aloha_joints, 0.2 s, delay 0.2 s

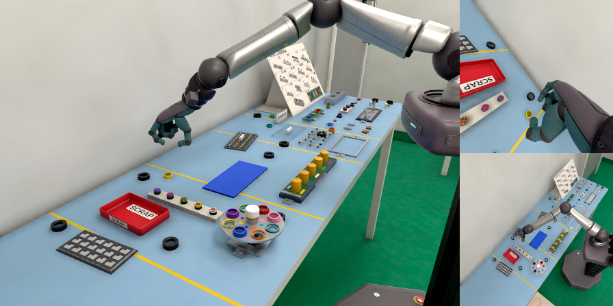R joints 21 74 54 67 85 -38 -123, 759 73 121, 3 -2 -100, 100 2 3, 22, tips 16 21 107, 17 72 108, 6 43 74, -10 41 66, -22 39 59. Torso joints 760. Base. Camera 420 962 517, 18 -90 -41, -98 -19 0
[0.365, 1.292, 0.946, 1.177, 1.487, -0.661, -2.154, 0.23, 0.016, 0.021, 0.107, 0.017, 0.072, 0.108, 0.006, 0.043, 0.074, -0.010, 0.041, 0.066, -0.022, 0.039, 0.059, 0.760, 0.000, 0.000, 0.000]

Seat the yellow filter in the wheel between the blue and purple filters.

[0.318, 1.489, 0.889, 0.921, 1.474, -0.584, -2.176, 0.23, 0.016, 0.021, 0.107, 0.017, 0.072, 0.108, 0.006, 0.043, 0.074, -0.010, 0.041, 0.066, -0.021, 0.039, 0.059, 0.760, 0.000, 0.000, 0.000]
